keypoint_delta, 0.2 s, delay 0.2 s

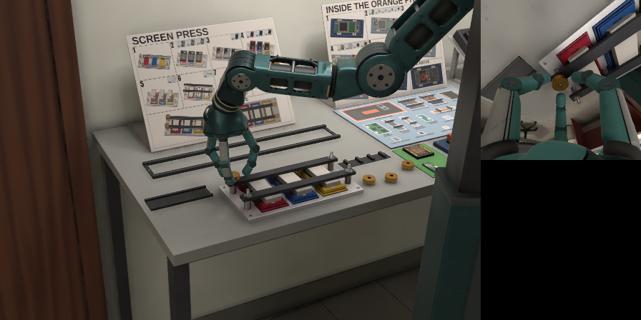R -12 672 1224, 14 98 -12, 76 -18 -63, 40, tips 0 -28 152, 25 14 152, -25 14 153. Base. Camera 1596, 0 46 89, 100 -1 0

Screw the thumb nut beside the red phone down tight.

R496500493491500494523500536t500500500i500500500m500500500 B500500500
